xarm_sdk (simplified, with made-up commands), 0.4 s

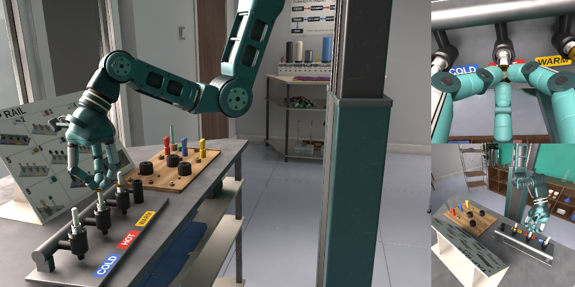R 426 261 141, 0 0 -100, -63 -78 0, 8, tips 0 -10 151, 12 7 151, -12 7 151. Base. Camera 43 930 439, 18 -94 -29, -98 -18 -3
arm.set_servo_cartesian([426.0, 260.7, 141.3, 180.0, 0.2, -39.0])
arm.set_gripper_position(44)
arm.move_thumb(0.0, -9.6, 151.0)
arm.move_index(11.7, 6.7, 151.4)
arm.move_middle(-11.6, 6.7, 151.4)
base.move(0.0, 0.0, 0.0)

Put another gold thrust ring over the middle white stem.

arm.set_servo_cartesian([426.0, 260.9, 131.5, 180.0, 0.2, -39.0])
arm.set_gripper_position(0)
arm.move_thumb(0.0, -1.7, 147.0)
arm.move_index(0.7, -0.3, 144.4)
arm.move_middle(-0.6, 0.7, 145.3)
